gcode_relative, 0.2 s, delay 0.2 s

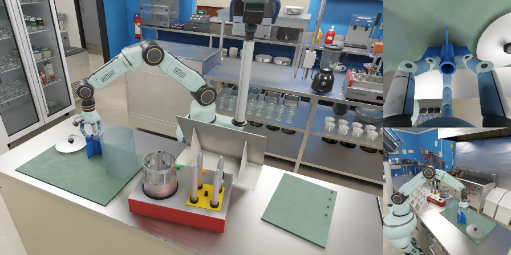R 435 -406 116, 0 0 -100, -53 -85 0, 30, tips 0 -22 147, 20 12 147, -20 12 147. Base. Camera 1289 492 852, -79 -34 -50, -41 91 3

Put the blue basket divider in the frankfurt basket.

G91 G1 X0.0 Y0.0 Z0.0 A0.0 B0.0 C0.0 S11.2
M100 (thumb) 0.0 11.1 -5.2
M100 (index) -12.5 -7.2 -9.1
M100 (middle) 13.3 -7.4 -8.2
